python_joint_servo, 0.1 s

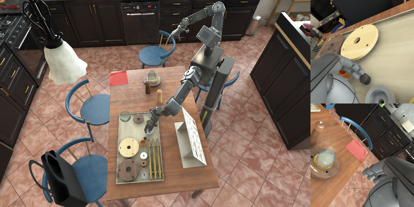R joints -16 136 3 118 -24 25 136, 463 -259 393, 0 0 -100, 71 71 0, 81, tips 13 -10 103, 18 89 104, 3 90 105, -11 90 102, -24 88 86. L joints 51 96 -111 113 19 -56 144, 240 554 81, 5 -2 -100, -15 -99 1, 72, tips 13 3 104, 20 -81 106, 6 -81 105, -8 -33 55, -18 -32 50. Torso joints 809. Base. Camera -218 1164 1516, 31 -49 -81, -84 -54 0
right.servo_j([-0.286, 2.377, 0.046, 2.053, -0.418, 0.431, 2.376])
right.gripper.move(0.081)
right.move_thumb(0.013, -0.010, 0.103)
right.move_index(0.018, 0.089, 0.104)
right.move_middle(0.003, 0.090, 0.105)
right.move_ring(-0.011, 0.090, 0.102)
right.move_little(-0.024, 0.088, 0.086)
left.servo_j([0.890, 1.683, -1.938, 1.969, 0.324, -0.982, 2.517])
left.gripper.move(0.072)
left.move_thumb(0.013, 0.003, 0.104)
left.move_index(0.020, -0.081, 0.106)
left.move_middle(0.006, -0.081, 0.105)
left.move_ring(-0.008, -0.033, 0.055)
left.move_little(-0.018, -0.032, 0.050)
torso.move(0.809)
base.move(0.000, 0.000, 0.000)

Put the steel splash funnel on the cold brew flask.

right.servo_j([-0.282, 2.376, 0.044, 2.056, -0.419, 0.431, 2.376])
left.servo_j([0.871, 1.602, -1.951, 1.898, 0.372, -1.014, 2.550])
left.move_thumb(0.013, 0.003, 0.105)
left.move_middle(0.006, -0.082, 0.105)
left.move_ring(-0.009, -0.034, 0.055)
left.move_little(-0.017, -0.032, 0.050)
